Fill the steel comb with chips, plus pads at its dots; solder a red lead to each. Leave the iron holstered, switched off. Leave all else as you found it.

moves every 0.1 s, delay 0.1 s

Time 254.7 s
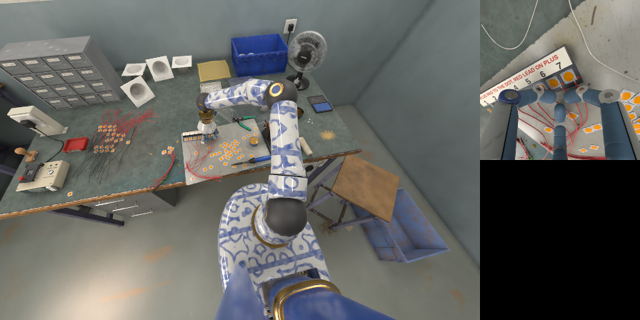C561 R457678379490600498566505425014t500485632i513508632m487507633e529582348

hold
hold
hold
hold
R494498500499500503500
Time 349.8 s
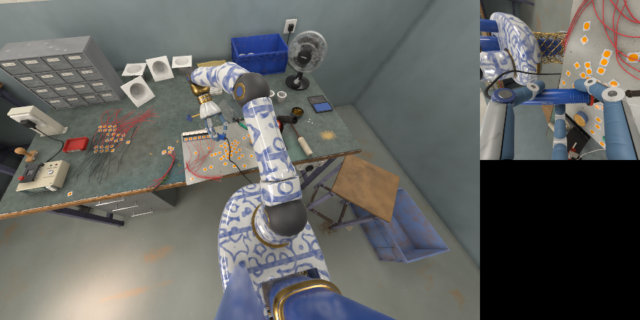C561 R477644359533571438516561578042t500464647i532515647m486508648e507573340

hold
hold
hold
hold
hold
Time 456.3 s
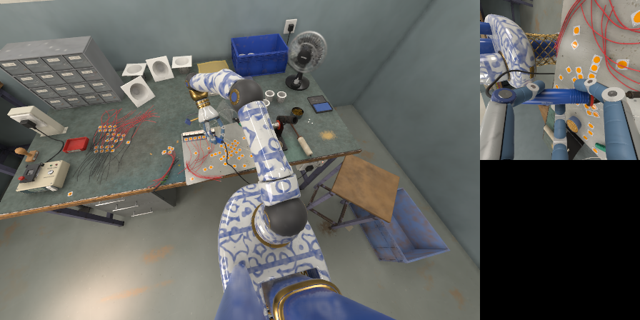C561 R474651360533571437516561578042t500464647i532515647m486508648e504579342

hold
hold
hold
hold
hold
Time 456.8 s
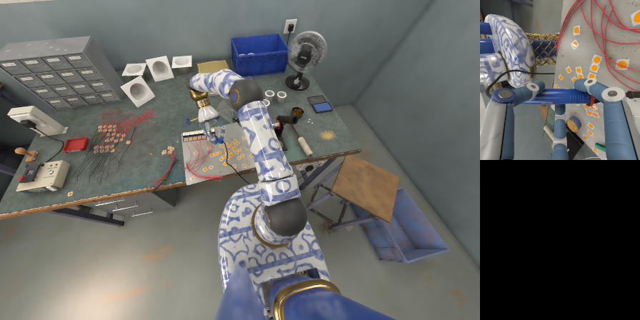C561 R474651360533571437516561578042t500464647i532515647m486508648e504579342

hold
hold
hold
hold
hold
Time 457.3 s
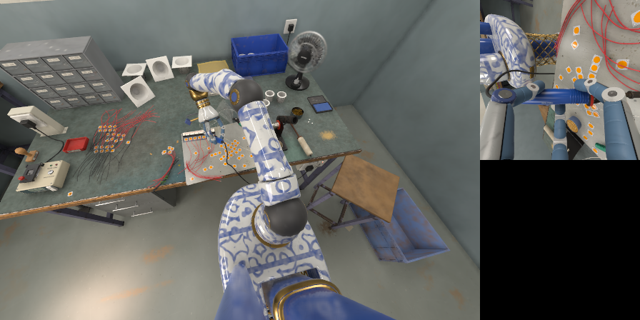C561 R474651360533571437516561578042t500464647i532515647m486508648e504579342

hold
hold
hold
hold
hold
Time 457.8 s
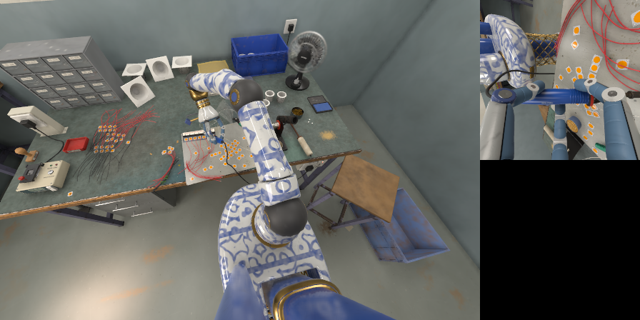C561 R474651360533571437516561578042t500464647i532515647m486508648e504579342

hold
hold
hold
hold
hold
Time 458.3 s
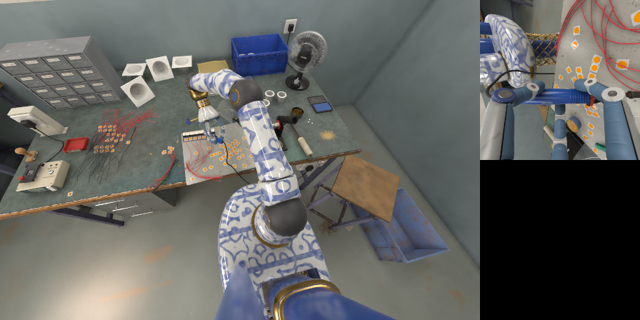C561 R474651360533571437516561578042t500464647i532515647m486508648e504579342

hold
hold
hold
R499498500
R499496501
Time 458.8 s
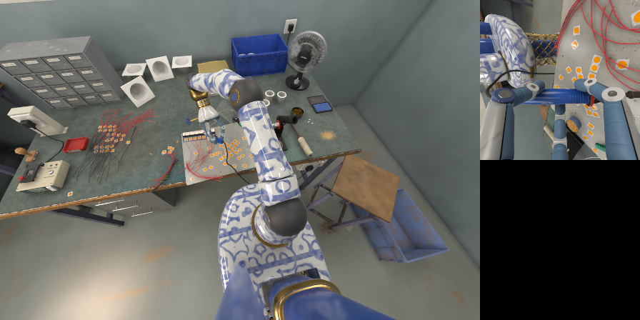C561 R474651360533571437516561578042t500464647i532515647m486508648e504579342

R499495501
R501495500
R503497498
R505498497
hold
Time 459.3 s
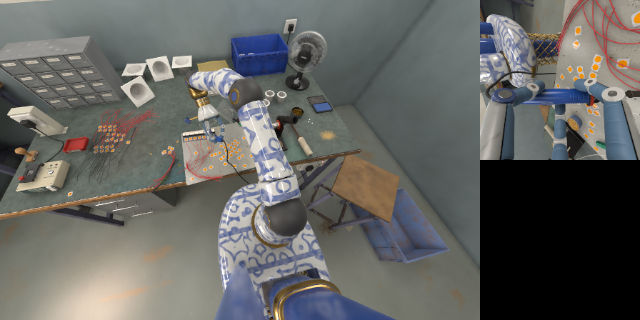C561 R474649360533571437516561578043t500464647i532515647m486508648e504578342

hold
hold
hold
hold
hold
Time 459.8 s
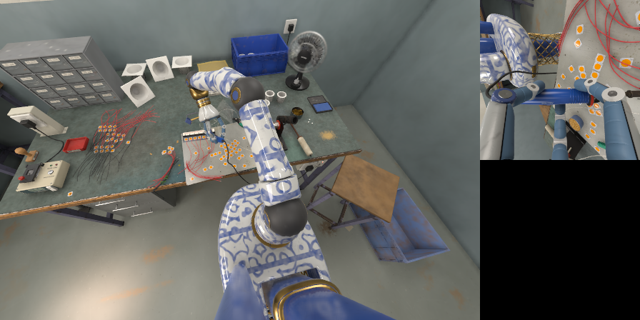C561 R475649359533571437516561578043t500464647i532515647m486508648e505577341

hold
R501496500
R500492500502500500500
R499492501509498499500e504484492
R497496503518496499500
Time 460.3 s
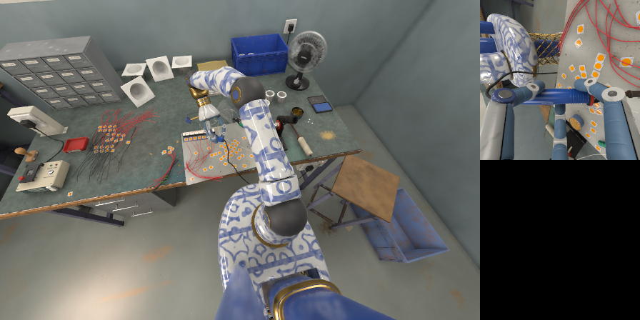C561 R475647359533571438516560578043t500464647i532515647m486508648e505576341

R494504511527494499500
R492512519531493498500
R491520525529493498500
R492525528525494499500
R493527529522495500500
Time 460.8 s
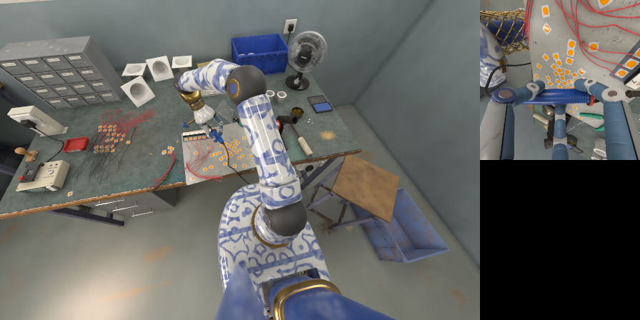C561 R472652368540589477509521597043t500464647i532515647m486508648e503564333

R494527530520496500500
R494526530519496499500
R494525530518496499500
R495521525514496500500e490511502
R496516519510497500500e494510503
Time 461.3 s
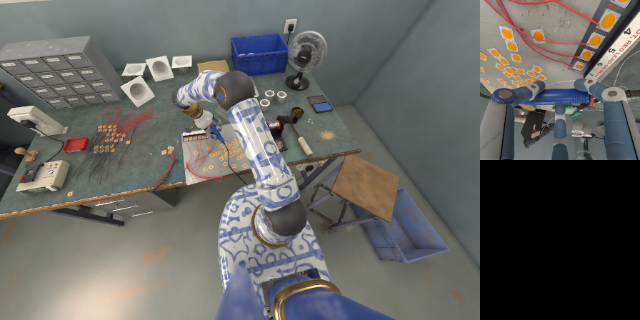C561 R469665384542590512502486599043t500464647i532515647m486508648e495567331

R499509511506499500500
R499503504
hold
hold
hold
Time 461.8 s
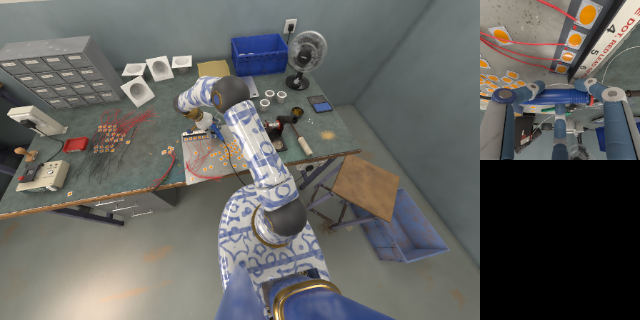C561 R468670390542588521499477597043t500464647i532515647m486508648e494570332

hold
hold
hold
R501494493497500500500
R501488485493501500500
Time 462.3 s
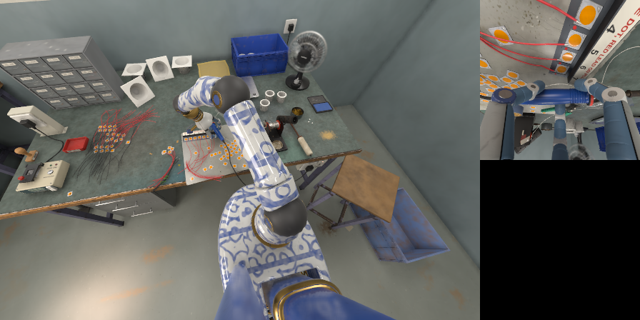C561 R468670390542588521499477597043t500464647i532515647m486508648e494570332

R502482476489502501500
R502478471485503501500
R502474470482504501500
R501473470480505501500
R501473471479505501500
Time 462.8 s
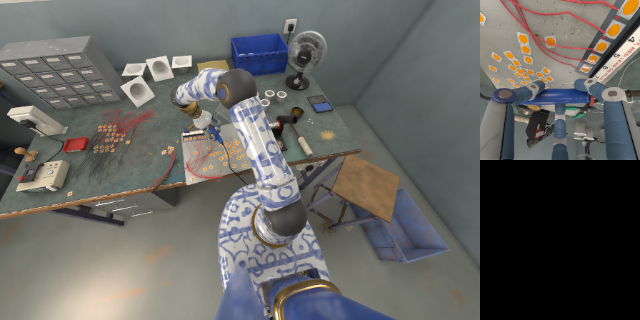C561 R468662379541591504502494600043t500464647i532515647m486508648e498564331

R501473471477505501500
R500476472472506501500
R499482476468508501500
R499491484469507501500
R499499492474506501500
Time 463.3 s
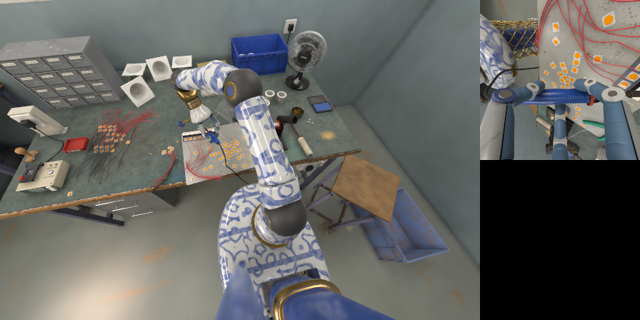C561 R468648362536583458512540591043t500464647i532515647m486508648e501568336

R499506497484503500500
R500508499
R500505499
hold
R500501500
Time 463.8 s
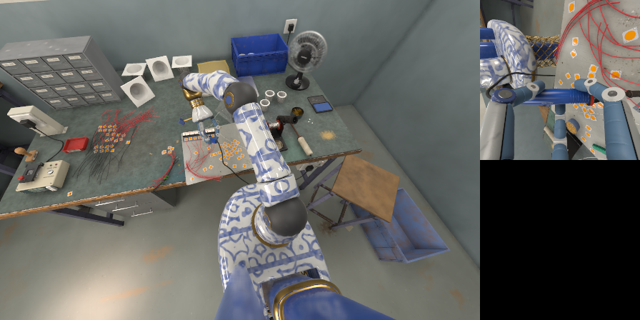C561 R468649359533571438516561578043t500464647i532515647m486508648e500580341

hold
R500500500500501500500
hold
R501499500
Re503501502
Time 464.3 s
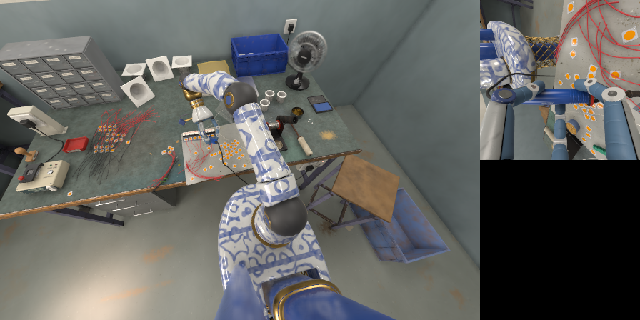C561 R468649359532571437517561578043t500464647i532515647m486508648e500580341

hold
hold
R499500500
R500501500
R500502500
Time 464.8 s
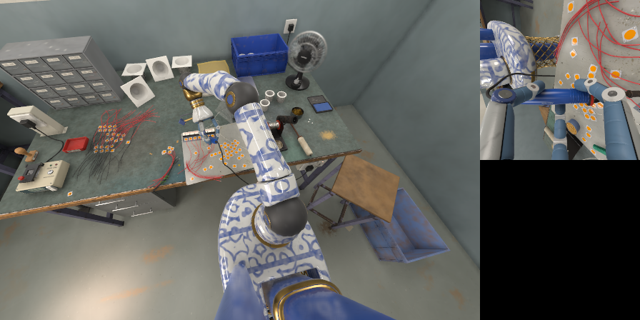C561 R468649359532571437517561578043t500464647i532515647m486508648e501581342

R501502500
hold
hold
R500500499
hold
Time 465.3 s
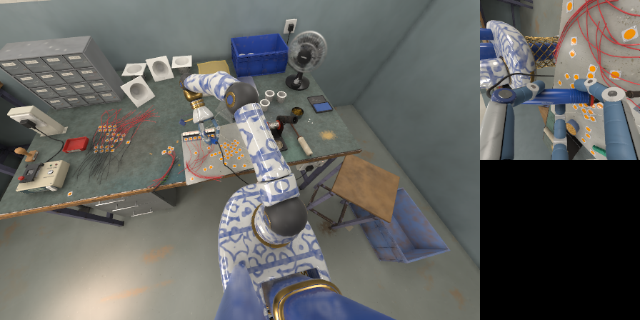C561 R468650359532571437517561578043t500464647i532515647m486508648e501581342

hold
hold
hold
hold
hold
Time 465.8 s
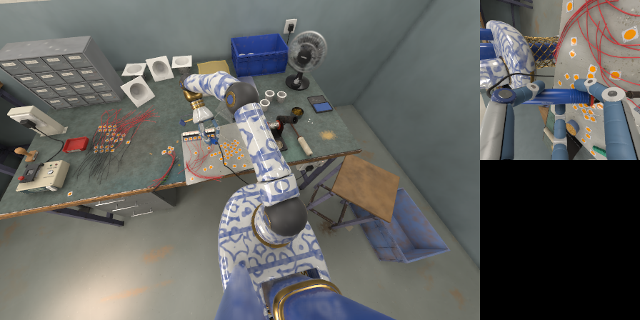C561 R468650358532571438517561578043t500464647i532515647m486508648e501581342

R499499500
hold
R500500500
hold
hold
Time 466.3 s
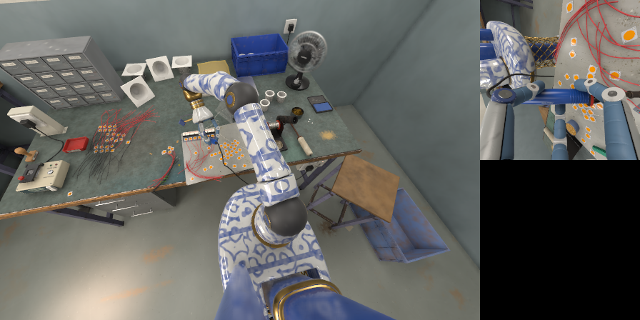C561 R468650359532571438517561578043t500464647i532515647m486508648e501581342

hold
hold
hold
hold
hold
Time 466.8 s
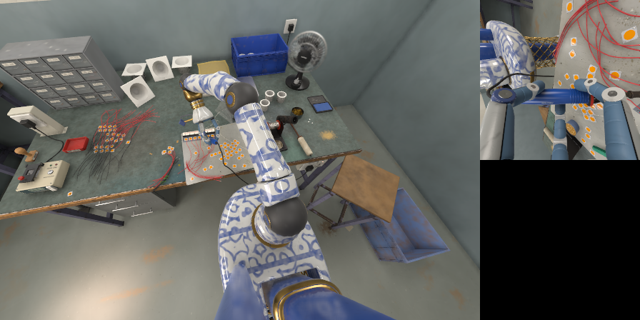C561 R468650359532571438516561578043t500464647i532515647m486508648e501581342

hold
hold
hold
hold
hold
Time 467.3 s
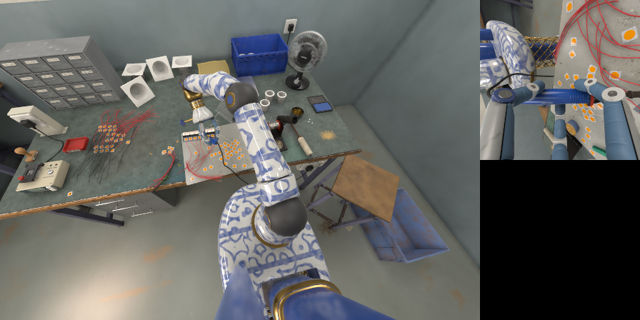C561 R468650359532571438516561578043t500464647i532515647m486508648e501581342

hold
hold
hold
hold
hold
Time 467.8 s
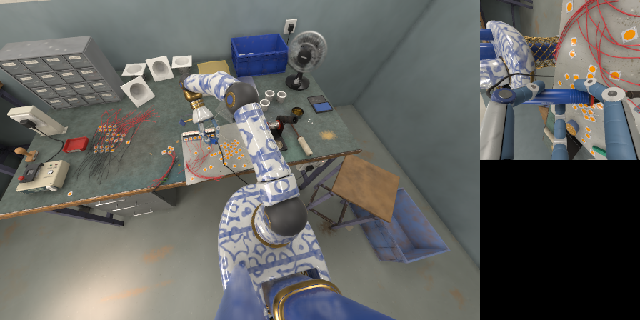C561 R468650359532571438516561578043t500464647i532515647m486508648e501581342

hold
hold
hold
hold
hold
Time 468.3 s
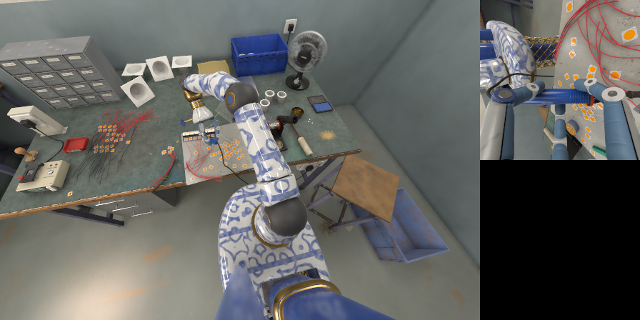C561 R468650359532571438516561578043t500464647i532515647m486508648e501581342

hold
hold
hold
hold
hold
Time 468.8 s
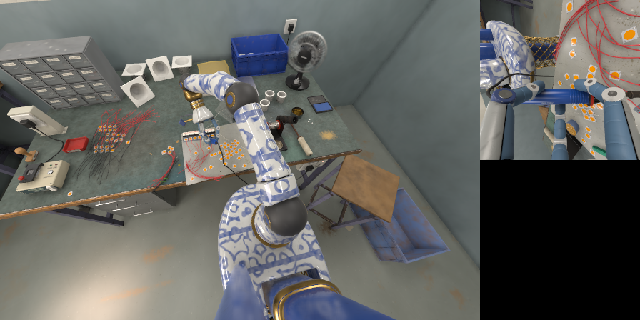C561 R468650359532571438516561578043t500464647i532515647m486508648e501581342

hold
hold
hold
hold
hold
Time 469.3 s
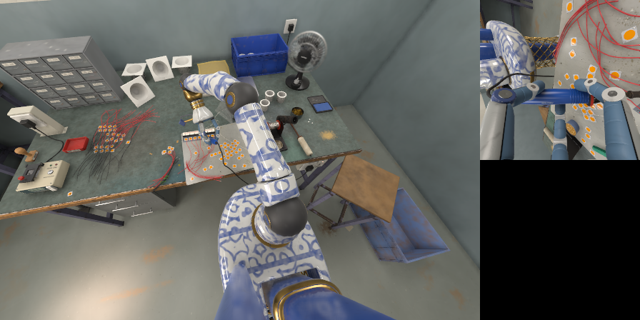C561 R468650359532571438516561578043t500464647i532515647m486508648e501581342

hold
hold
hold
R500500500
R500501500
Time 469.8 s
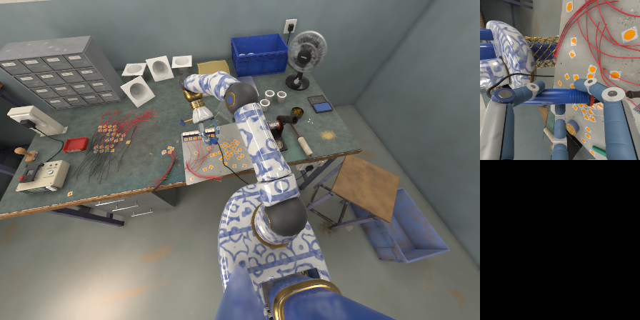C561 R468650359532571438516561578043t500464647i532515647m486508648e501581342

hold
hold
R500500500
hold
hold
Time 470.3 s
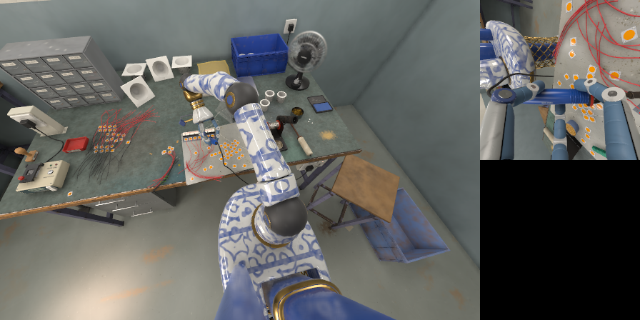C561 R468651359532571438516561578042t500464647i532515647m486508648e501581342

hold
hold
hold
hold
hold
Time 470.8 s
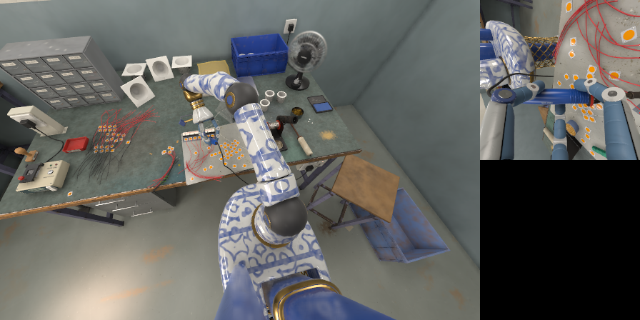C561 R468651359532571438516561578042t500464647i532515647m486508648e501581342

hold
hold
hold
hold
hold
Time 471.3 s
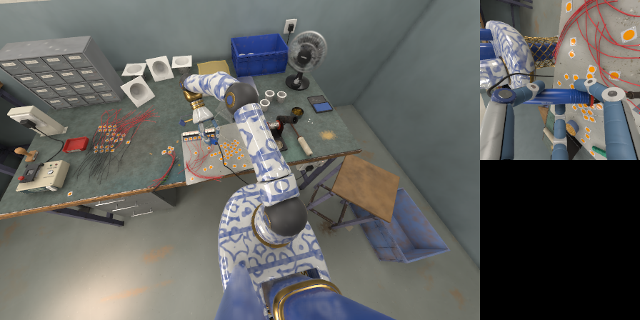C561 R468651359532571438516561578042t500464647i532515647m486508648e501581342

hold
hold
hold
hold
hold
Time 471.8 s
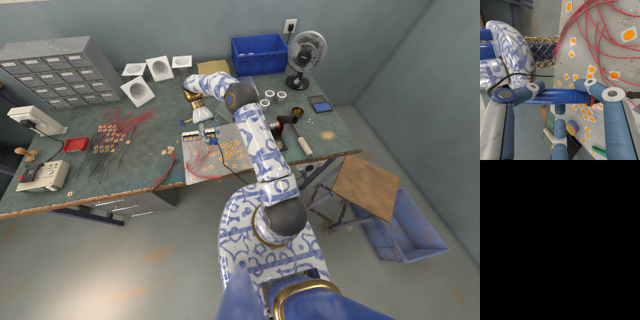C561 R468651359532571438516561578042t500464647i532515647m486508648e501581342

R499500500
hold
hold
hold
hold
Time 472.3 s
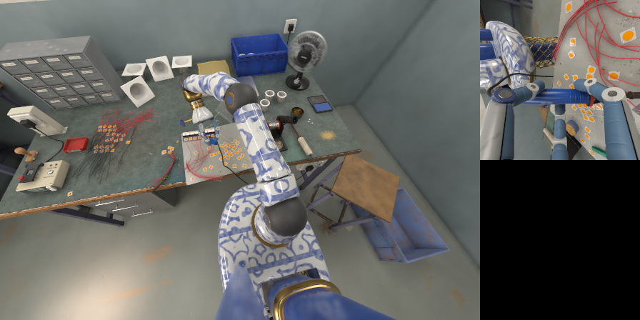C561 R467651359532571438516561578042t500464647i532515647m486508648e500581342

hold
hold
hold
hold
hold
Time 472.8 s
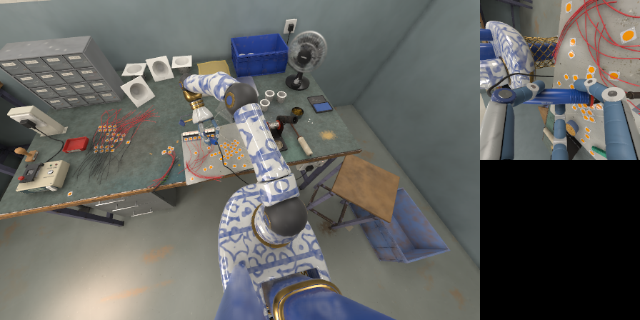C561 R467651359532571438516561578042t500464647i532515647m486508648e500581342

hold
hold
hold
hold
hold
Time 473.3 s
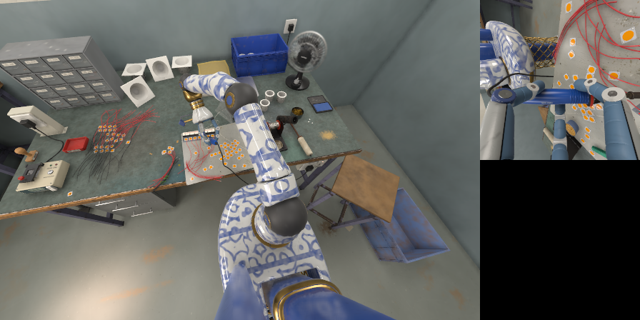C561 R467651359532571438516561578042t500464647i532515647m486508648e500581342

hold
hold
hold
hold
hold
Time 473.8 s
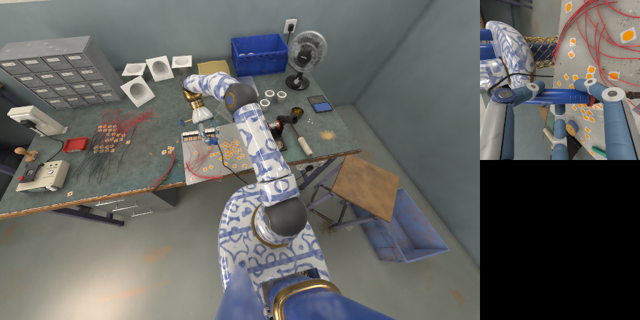C561 R467651359532571438516561578042t500464647i532515647m486508648e500581342

hold
hold
hold
hold
hold
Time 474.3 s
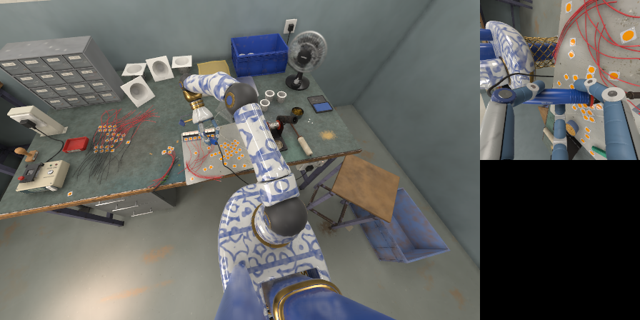C561 R467651359532571438516561578042t500464647i532515647m486508648e500581342

hold
hold
hold
hold
hold
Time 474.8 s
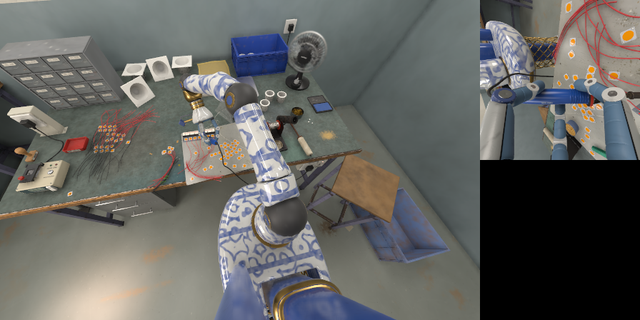C561 R467651359532571438516561578042t500464647i532515647m486508648e500581342

hold
hold
hold
hold
hold
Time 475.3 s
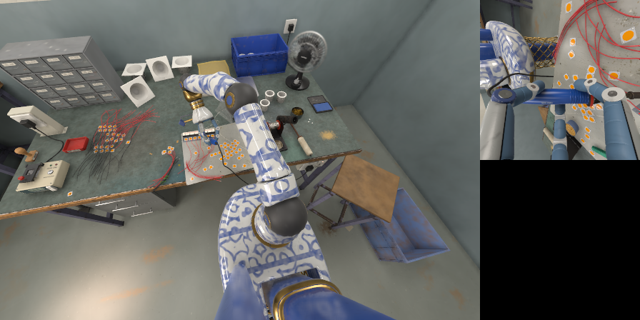C561 R467651359532571438516561578042t500464647i532515647m486508648e500581342

hold
hold
hold
hold
hold
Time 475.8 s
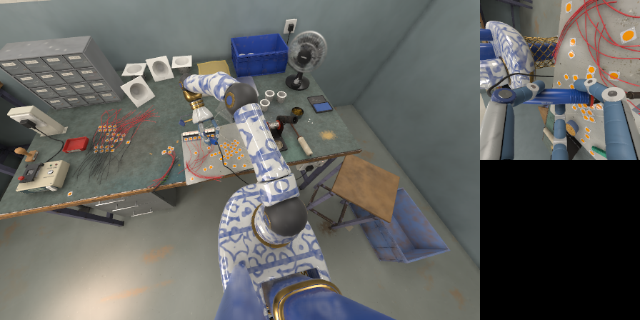C561 R467651359532571438516561578042t500464647i532515647m486508648e500581342

hold
hold
hold
hold
hold
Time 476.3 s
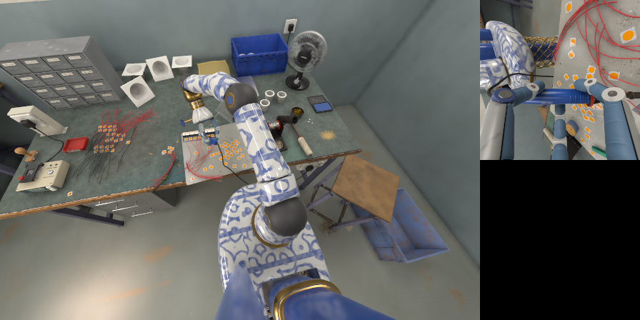C561 R467651359532571438516561578042t500464647i532515647m486508648e500581342

hold
hold
hold
hold
hold
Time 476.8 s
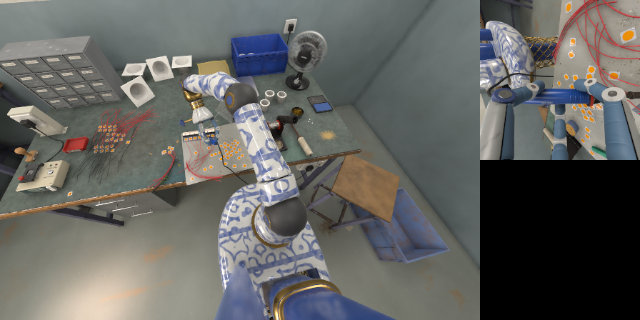C561 R467651359532571438516561578042t500464647i532515647m486508648e500581342

hold
hold
hold
hold
hold
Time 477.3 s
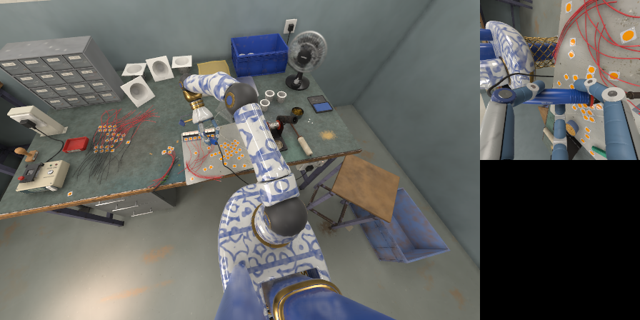C561 R467651359532571438516561578042t500464647i532515647m486508648e500581342

hold
hold
hold
hold
hold
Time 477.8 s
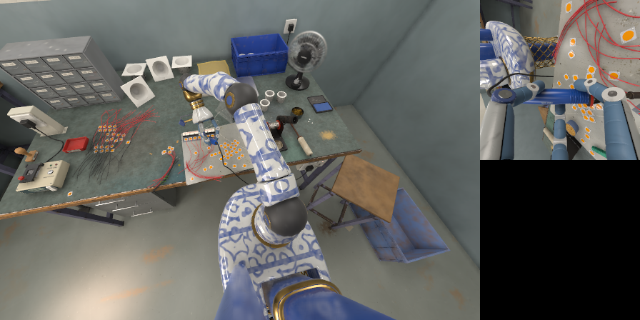C561 R467651359532571438516561578042t500464647i532515647m486508648e500581342

hold
hold
hold
hold
hold
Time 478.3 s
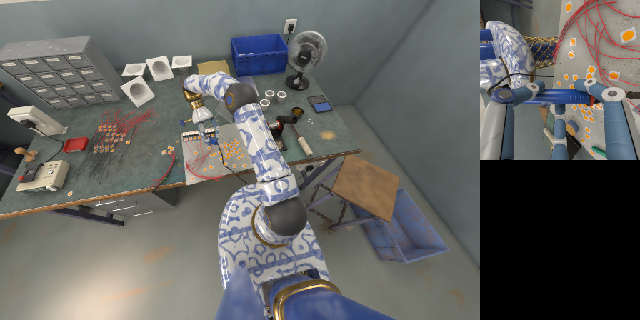C561 R467651359532571438516561578042t500464647i532515647m486508648e500581342

hold
hold
hold
hold
hold
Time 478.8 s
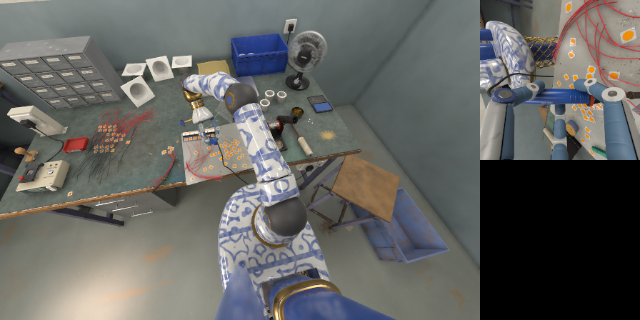C561 R467651359532571438516561578042t500464647i532515647m486508648e500581342

hold
hold
hold
hold
hold
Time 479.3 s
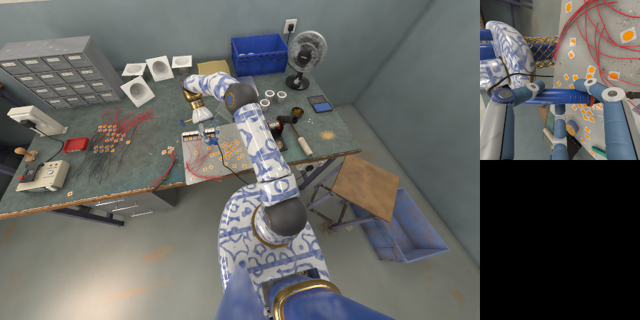C561 R467651359532571438516561578042t500464647i532515647m486508648e500581342

hold
hold
hold
hold
hold
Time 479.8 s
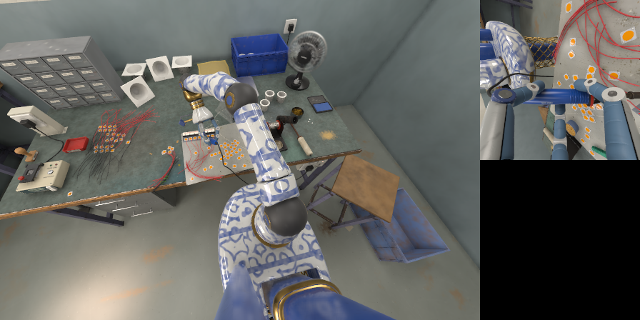C561 R467651359532571438516561578042t500464647i532515647m486508648e500581342

hold
hold
hold
R500497501
R500495502
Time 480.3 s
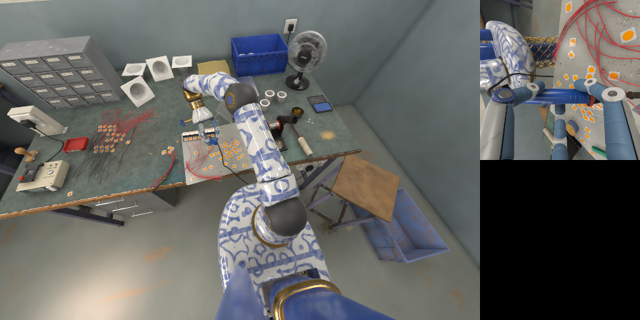C561 R467651359532571438516561578042t500464647i532515647m486508648e500581342

R501495501
R502496500
R504496499
R505497498
R504498498
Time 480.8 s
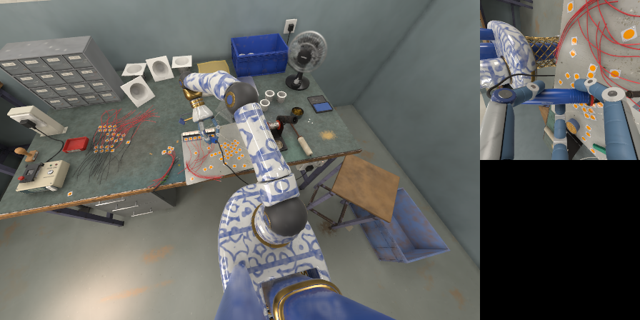C561 R468649359532571438517561578043t500464647i532515647m486508648e501580342

hold
hold
hold
hold
hold
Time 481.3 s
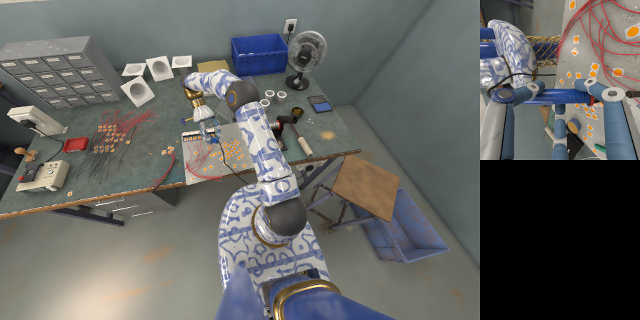C561 R469649359532571437517561578043t500464647i532515647m486508648e502579341

hold
hold
hold
R482499497
R465498494
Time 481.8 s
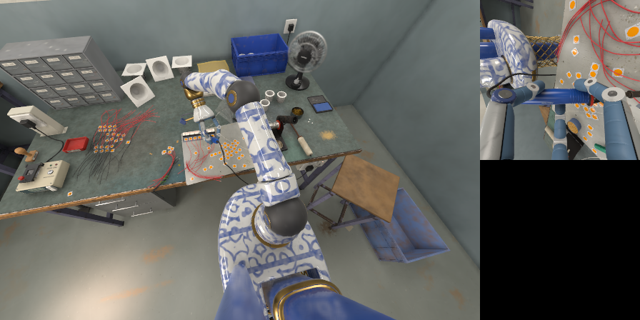C561 R469649359532571437517561578043t500464647i532515647m486508648e502579341

R466500494
R479501496
R486500498
R486500497
R486502496e484507495
